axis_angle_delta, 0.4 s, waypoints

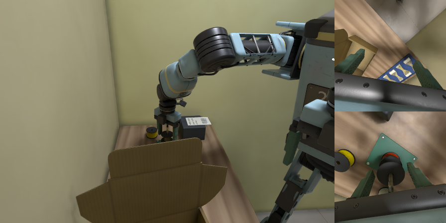R 340 -528 77, 0 -1 -100, -25 97 0, 74. L 429 51 336, 0 1 -100, 0 100 1, 110. Camera 813 119 602, -53 -72 -45, -81 59 1

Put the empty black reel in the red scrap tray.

right position: 0.0 0.0 0.0; rotation: -0.47 -0.02 0.88 0.2; gripper: 3.3
left position: 0.0 0.0 0.0; rotation: 0.00 0.04 1.00 0.8
